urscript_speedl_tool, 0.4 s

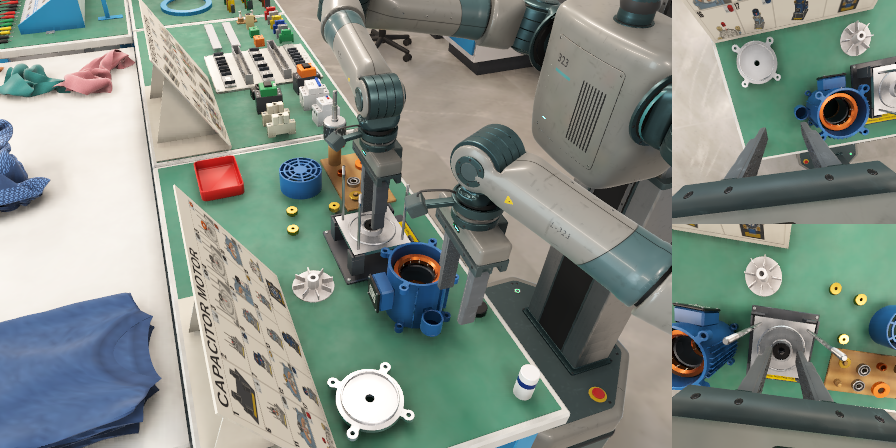R 76 708 840, 0 100 0, -31 0 95, 44. L 188 644 565, 0 100 1, -27 -1 96, 62. Base. Camera 1621, 0 66 75, 100 0 0

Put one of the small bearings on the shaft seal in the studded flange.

speedl(in_tool([-0.035, 0.242, -0.008, 0.00, 0.01, 0.77]), a=5) # right
rq_move(167) # right
speedl(in_tool([0.000, 0.001, 0.000, 0.00, 0.00, 0.00]), a=5) # left
rq_move(132) # left
set_base([0.000, 0.000, 0.000])
